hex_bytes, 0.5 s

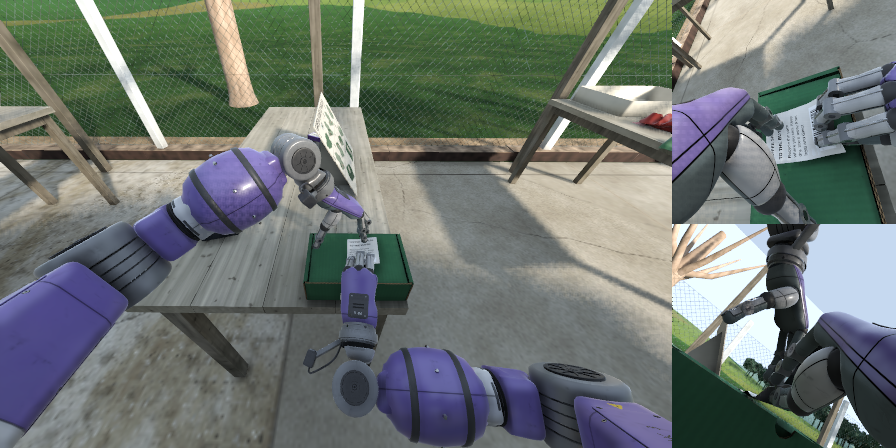R 44 407 302, 15 42 89, 0 -90 43, 5, tips 16 38 125, 23 58 127, 5 58 126, -13 61 121. L 13 380 353, -11 99 -11, -93 -14 -33, 96, tips 15 12 123, 21 -105 125, 4 -106 125, -12 -106 122. Base. Head 0 43. Camera 1290, 0 68 73, 100 0 0

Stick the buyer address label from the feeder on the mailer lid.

7BF7FA7F480779C831F24800800800800800800800800800800800800800800800800800800000800800800800800800800800800800800800800800800800800
